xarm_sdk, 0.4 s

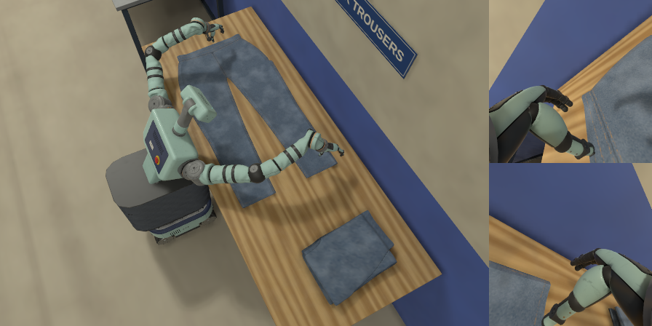R 806 -428 106, 9 -4 -99, 90 -42 10, 81, tips 13 -10 103, 18 89 104, 3 90 105. L 626 534 102, 16 6 -99, -91 -37 -17, 66, tips 13 0 104, 18 -79 105, 4 -78 105. Base. Camera 102 -1025 1710, 17 41 -90, 90 -43 -3
right.set_servo_cartesian([805.6, -428.2, 105.9, 174.3, 0.0, 65.3])
right.set_gripper_position(850)
right.move_thumb(12.7, -10.4, 103.3)
right.move_index(17.8, 89.1, 104.2)
right.move_middle(3.4, 89.7, 105.2)
left.set_servo_cartesian([626.3, 533.8, 101.7, -170.1, -0.3, -68.1])
left.set_gripper_position(694)
left.move_thumb(12.7, 0.0, 104.5)
left.move_index(17.7, -78.6, 105.2)
left.move_middle(3.5, -78.3, 105.3)
base.move(0.0, 0.0, 0.0)

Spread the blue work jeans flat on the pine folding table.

right.set_servo_cartesian([805.3, -428.2, 105.9, 174.3, -0.1, 65.3])
right.move_thumb(12.6, -10.3, 103.3)
right.move_index(17.8, 89.0, 104.3)
right.move_middle(3.4, 89.6, 105.3)
left.set_servo_cartesian([686.8, 553.1, 89.3, -172.4, -0.1, -64.9])
left.set_gripper_position(693)
left.move_thumb(12.9, -0.3, 104.8)
left.move_index(17.7, -78.7, 105.5)
left.move_middle(3.5, -78.5, 105.3)
base.move(0.1, 0.0, 0.0)
